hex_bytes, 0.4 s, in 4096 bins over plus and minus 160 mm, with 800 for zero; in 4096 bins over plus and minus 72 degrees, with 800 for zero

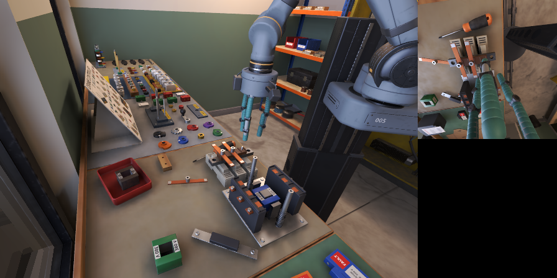R 148 340 582, 0 100 0, 49 1 87, 53. Base. Camera 1345, 2 54 84, 100 -4 0

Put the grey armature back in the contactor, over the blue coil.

836835A017FF7FF854968800800800
